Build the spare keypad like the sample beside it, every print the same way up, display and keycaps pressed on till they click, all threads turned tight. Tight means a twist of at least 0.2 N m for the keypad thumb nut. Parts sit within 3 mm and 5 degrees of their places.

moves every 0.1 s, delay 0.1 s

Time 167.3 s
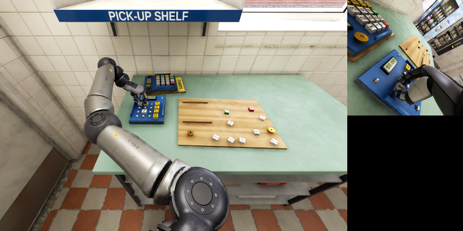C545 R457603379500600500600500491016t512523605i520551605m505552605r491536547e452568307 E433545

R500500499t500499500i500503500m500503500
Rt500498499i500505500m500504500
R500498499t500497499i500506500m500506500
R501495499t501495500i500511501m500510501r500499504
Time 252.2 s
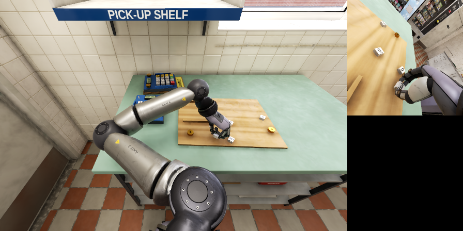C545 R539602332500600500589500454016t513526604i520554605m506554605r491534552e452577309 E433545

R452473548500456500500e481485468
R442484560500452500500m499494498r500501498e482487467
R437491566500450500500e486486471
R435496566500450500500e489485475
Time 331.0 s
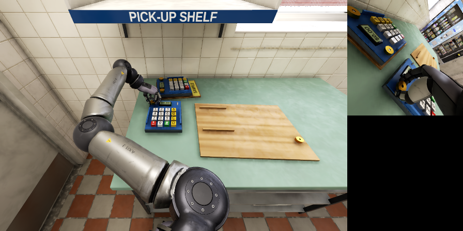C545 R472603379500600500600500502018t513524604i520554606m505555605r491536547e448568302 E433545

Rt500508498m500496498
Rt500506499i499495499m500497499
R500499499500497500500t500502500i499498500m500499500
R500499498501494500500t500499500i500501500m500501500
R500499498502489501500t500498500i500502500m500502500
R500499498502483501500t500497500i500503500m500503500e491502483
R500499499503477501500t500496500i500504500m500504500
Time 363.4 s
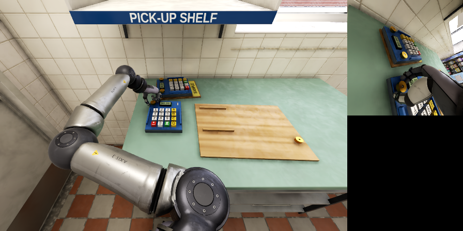C545 R472604379499600500578501563032t513518604i521562605m506561605r491535551e444565290 E433545

R501499498501442499500t499499500r500499503
R502499498501441499500e519443498
R502498498501441499500
R502498499501441499500
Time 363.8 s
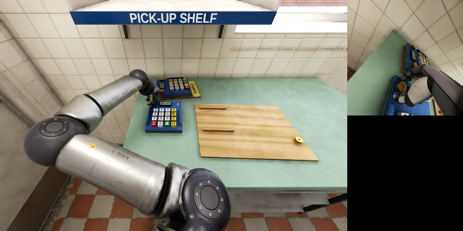C545 R472604379499600499528501596033t512517604i520562605m506562606r491534555e446551286 E433545

R501498499501441499500e539451524
R500499499502441499500
R499499499502440499500
R499498500502440500500e540481537
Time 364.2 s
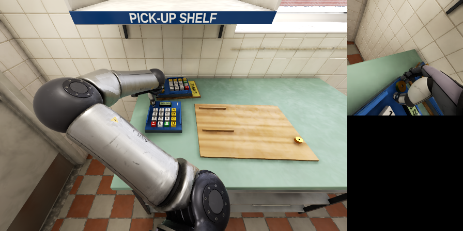C545 R472604379500600499467501594033t512517604i520562605m506562606r491534555e456535292 E433545

R500498500501440500500
R501499499501440500500
R501499499501441500500e535502539
R501499499500442501500
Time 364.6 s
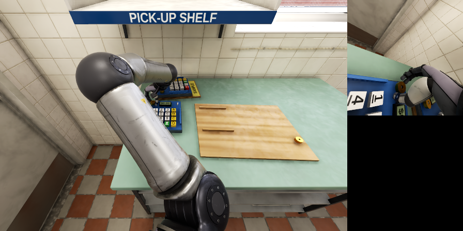C545 R472604379501600500417500556033t512517604i520562605m506562606r491534555e468530303 E433545

R501499499500443500500
R501499499500446500500e524516533
R501499499500451500500
R501499499500457500500
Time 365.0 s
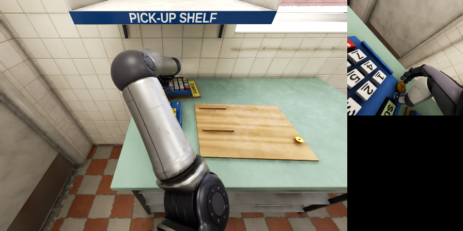C545 R472604379500600500400500499033t512517604i520562605m506562606r491534555e478533314 E433545

R500499499500464500500
R501499499500471500500
R500499499500478500500e505514511
R500499499500485500500
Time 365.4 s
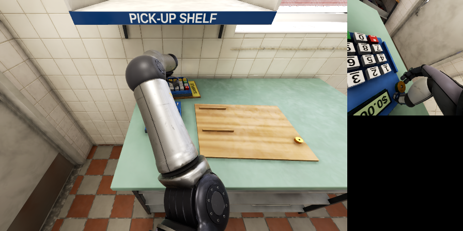C545 R472604379500600500409500459033t512517604i520562605m506562606r491534555e482539322 E433545

hold
R500499499
hold
hold
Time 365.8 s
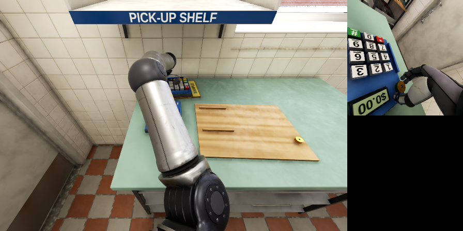C545 R472604379500600500412500452033t512517604i520562605m506562606r491534555e482540322 E433545

R500499499500502500500t500504501i500495500m500495500
R500499499500505500500m500494500
R500499499500509500500t500505500i500494500m500494500
R500499499500513500500i500497500m500498500
R500499499500518500500t501506499i500497500m499497499
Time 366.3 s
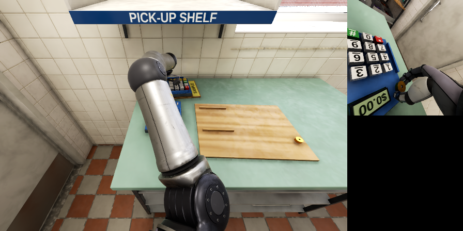C545 R472604379500600500410500455024t512520605i520557606m506556606r491534555e482539322 E433545

R500499499500523500500t501511498i500495499m499494498r500500498
R500499498500528500500t501509498i500496499m500495498e490487486
R500499498500533500500t502510497i499496498r500500498
R500499498501538500500t502511497r500500498
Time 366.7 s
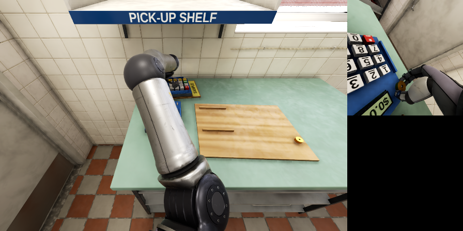C545 R472604379500600500403500476019t512523605i520555605m505554605r491534554e481536319 E433545

R500499498501543500500t503512497i499495499m500495498r500500498e482486475
R500498498501547500500t503514496i499495499r500500498
R499498499500550500500t503515496i499494499m499494498r500500498
R500498499500551501500i499494498r500500498e472494468
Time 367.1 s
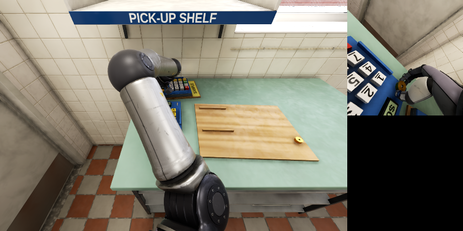C545 R472604379500600500402500519018t511523604i520554605m506554605r491534551e476532312 E433545

R499498499500552501500r500501498
R499499499500552500500r500501498
R499499499500552500500
R500499499501552500500e463514466
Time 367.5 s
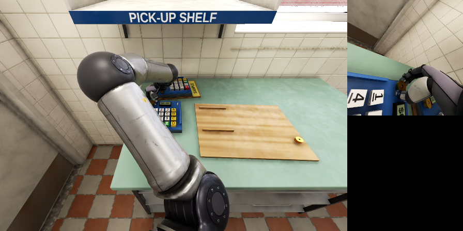C545 R472604379500600500426500567018t511524604i519554605m505554605r491535549e468530302 E433545

R500498499501552500500r500501499
R499498499501553500500
R499498499501552500500e464534472
R499498499501552500500
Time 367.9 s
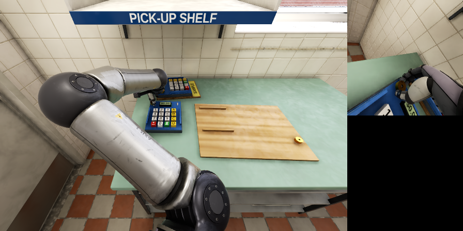C545 R472604379500600499472501596018t512524604i520555605m505554605r491536547e457535292 E433545

R499499499501552500500
R499499499501553500500e472555489
R500499499501553500500
R500499499501553500500
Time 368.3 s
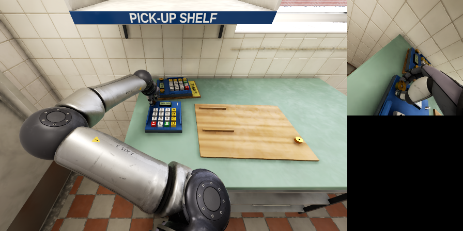C545 R472604379500600499526501596018t512524604i520555605m505554605r491536547e447548286 E433545

R500498499501553500500e492545513
R500498499501552500500
R500498499501550500500
R501498499501546499500
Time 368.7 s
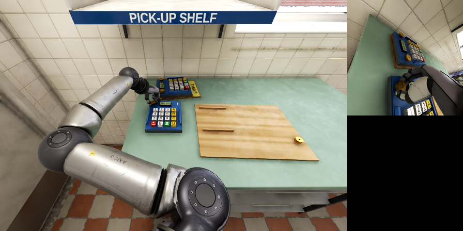C545 R472604379500600499573501568018t512524604i520555605m505554605r491536547e443563288 E433545

R501498499501541499500
R501498499501536499500
R501498499501531500500e510508523
R501498499501525500500
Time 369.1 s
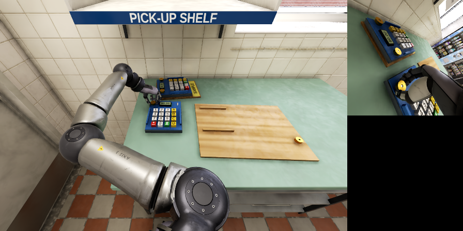C545 R472604379500600500596500529018t512524604i520555605m505554605r491536547e445567296 E433545

R501498499500520500500
R501498499500513500500
hold
hold
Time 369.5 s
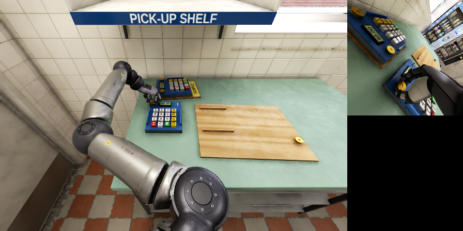C545 R472604379501600500600499504018t512524604i520555605m505554605r491536547e448569302 E433545

hold
hold
R501498499500498501500t503510497i499494498m500495498
R501498499500495501500t501504499i500498499m500498499
R501498499500489500500t500499500i500501500m500501500
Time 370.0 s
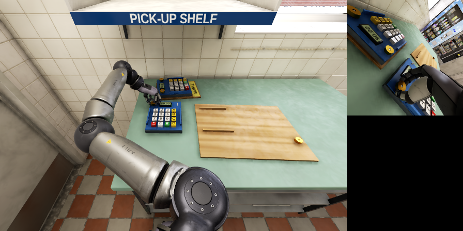C545 R472604379500600500600500503018t512524604i520555605m505554605r491536547e448569302 E433545

R500498499500484500500t500498500i500503500m500503500
R500499498500477500500t500498500i500504500m500504500
R500499498500470500500t500497500i500504500m500505500
R500499498501463500500t500495500i500504500m500505500r500499504e489493473
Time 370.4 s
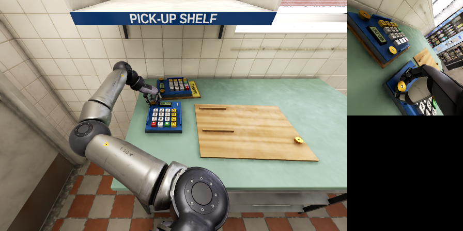C545 R472604379500600500598500517023t512521604i520558605m505557605r491536547e447568299 E433545

R500499499501457500500
R500499499501451500500t501497500m501502500r500499505
R501498499500446500500r500499504e497471475
R501498498501443499500r500499504
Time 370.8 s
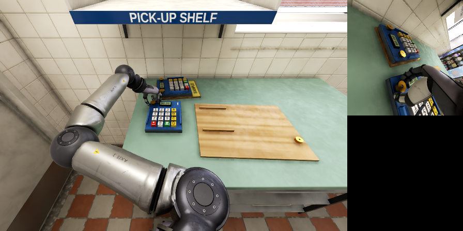C545 R472604379499600500578501562032t512517604i520562605m505562605r492534552e443562288 E433545

R501498498501442499500
R501499499501442499500e522440498
R501498499501442499500
R502499499501441499500e540440518
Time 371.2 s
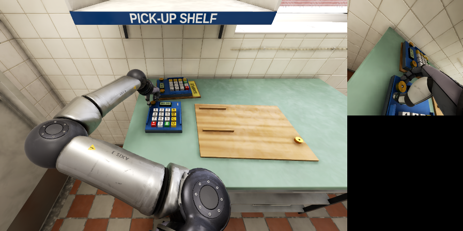C545 R472604379499600499535501594033t513516604i520562605m506562605r492534555e446550286 E433545

R501499498501441499500
R501499498502440499500e544460530
R499498499502440500500
R499498500502440500500
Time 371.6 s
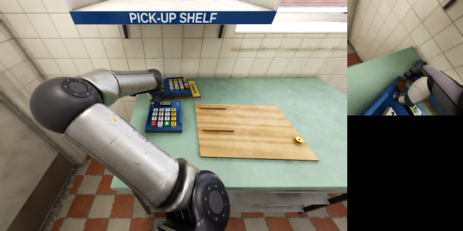C545 R472604379500600499474501597033t513516604i520562605m506562605r492534555e458533292 E433545

R500498500501440500500e541489538
R501499499501440500500
R501499499501441500500
R501499499501442500500e532509537
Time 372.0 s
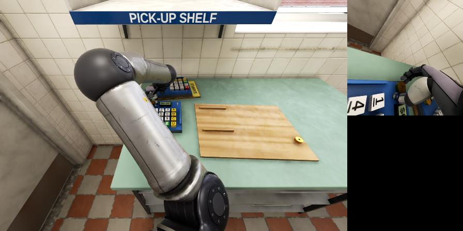C545 R472604379500600500422500562033t513516604i520562605m506562605r492534555e471528303 E433545

R501499499500443500500
R501499499500446500500
R501499499500451500500e518520529
R501499499500458500500
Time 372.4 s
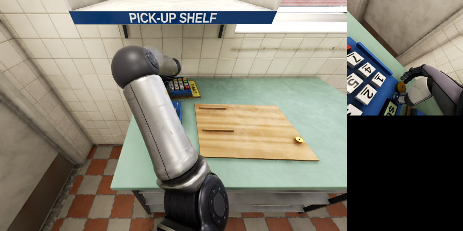C545 R472604379500600500400500499033t513516604i520562605m506562605r492534555e482532316 E433545

R501499499500464500500
R500499499500471500500
R500499499500477500500
R500499499500485500500
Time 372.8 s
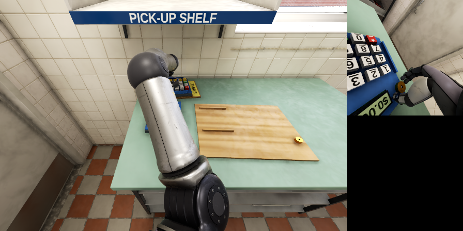C545 R472604379500600500407500464033t513516604i520562605m506562605r492534555e484536321 E433545

hold
hold
hold
hold
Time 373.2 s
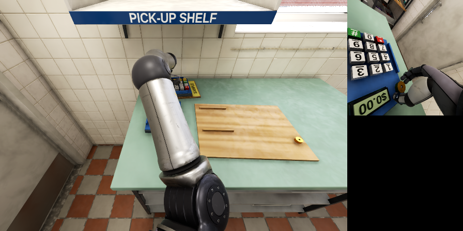C545 R472604379500600500412500452033t513516604i520562605m506562605r492534555e485538323 E433545

R500500499500502500500t500504500i500497500m500496500
R500500499500505500500t500505500i500496500m500495500
R500499499500509500500t500505500m500495500
R500499499500513500500t500504500i500496500m500495500e496495494
R500498499500518500500t500504500i500496500
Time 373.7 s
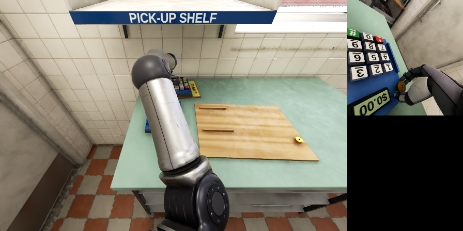C545 R472604379500600500410500456025t513521604i520558605m506558605r492534555e485538322 E433545

R500499499500523500500t500499500
R500499499500528500500t500504499i500500499m500497499
R500499499500533500500t501511497i500498499m499495498r500500498e489485483
R500499499500538500500t502516495i499496499m499493497
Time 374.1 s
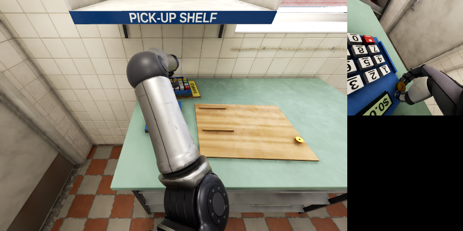C545 R472604379500600500403500476022t512521605i520555605m506556606r492534555e483535319 E433545

R500499499500543500500t502510498i499497500m500495498r500500497
R499498498501547500500t503510497m500495498e479486472
R499498498501550500500t503512497i500496499m500494498r500500498
R500498499501551500500t503514496i500495498r500500498
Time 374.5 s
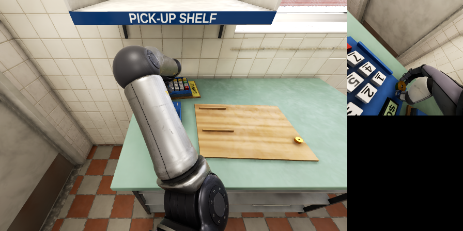C545 R472604379500600500402500519019t512523604i519555605m505555605r492534552e479530312 E433545

R500498499500552500500r500500498e469497467
R500498499500552500500t503515496i499494499m500492497r500500498
R499498499500552500500r500501498
R499498499501552500500e462513466
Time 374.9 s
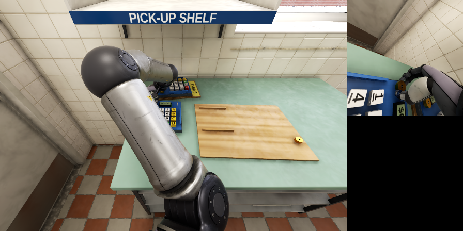C545 R472604379500600500426500567018t512524604i520555604m505554605r492534550e470528302 E433545

R499499499501552500500
R499499499501552500500t504515496r500501498e460528469
R499499499501552500500
R499499499501552500500
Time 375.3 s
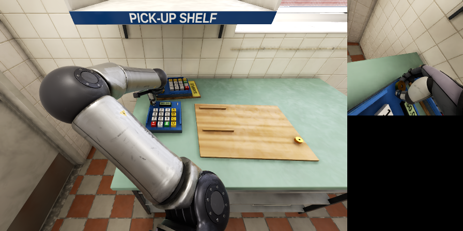C545 R472604379500600499473501596018t511524604i520555605m506554605r492535548e459532292 E433545

R499498499501552500500t505513496m499493497r500501499e463553481
R499499499501552500500
R499499499501552500500
R499499499501553500500e483554505
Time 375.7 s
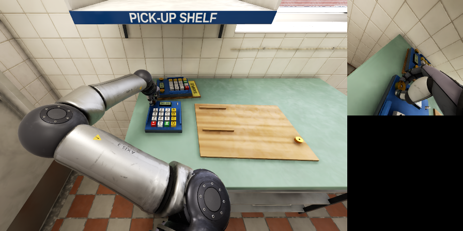C545 R472604379500600499527501596018t512524604i520555605m505554605r491536547e447547286 E433545

R499499499501553500500t504514496
R500499499501552499500
R500498499500550499500
R501498499500546499500e507521529
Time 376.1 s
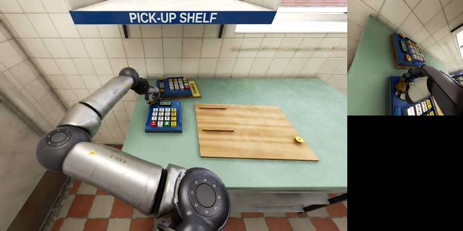C545 R472604379500600500577500563018t510525604i520555605m505555605r491536546e443563289 E433545

R500498499500542500500
R501498499500536500500t509513496m500492497
R500498499500531500500
R500498499500526500500
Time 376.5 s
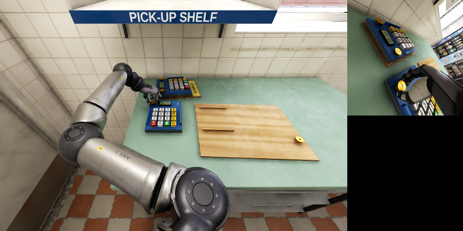C545 R472603379500600500596500529017t508525604i520555605m505555605r491536546e445566295 E433545

R500498499500521500500
R500499499500514500500t512513496i498494498
hold
hold
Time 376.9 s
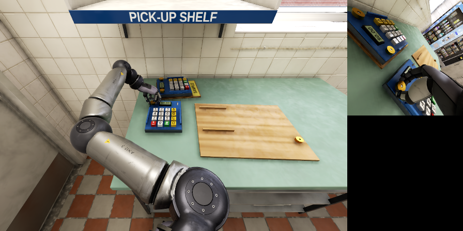C545 R472603379501600500600499505018t514524604i520554605m505556605r491536546e448567301 E433545

Rt504514496i498493498m500491497
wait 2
Rt502507498i499497499m500495498
Rt501500500i501500500m499500500
Rt501499500i500502500m500501500
Rt501497500i500503500m500502500
